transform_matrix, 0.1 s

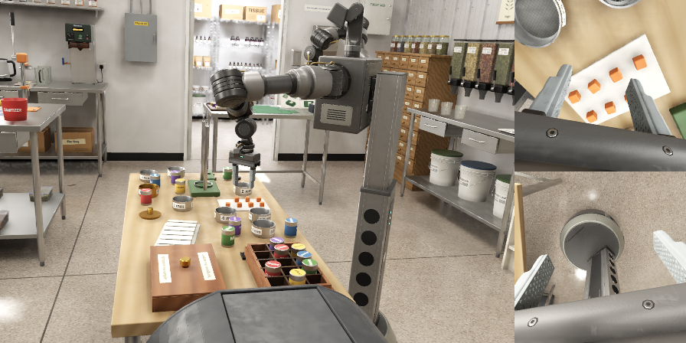R 319 -380 383, 0 0 -100, -48 -88 0, 110. L 329 346 117, -1 0 -100, 99 -15 -1, 60. Base. Camera -357 1881 625, 37 -89 -26, -92 -40 6
right matrix: 0.878 -0.479 -0.002 0.319 -0.479 -0.878 0.000 -0.380 -0.001 0.001 -1.000 0.383; gripper: 0.110
left matrix: 0.154 0.988 -0.006 0.329 0.988 -0.154 0.002 0.346 0.001 -0.006 -1.000 0.117; gripper: 0.060
base: 0.000 0.000 0.000

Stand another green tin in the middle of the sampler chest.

right matrix: 0.878 -0.480 -0.002 0.319 -0.480 -0.878 0.001 -0.380 -0.002 0.000 -1.000 0.383
left matrix: 0.155 0.988 -0.002 0.365 0.988 -0.155 -0.001 0.300 -0.002 -0.002 -1.000 0.117
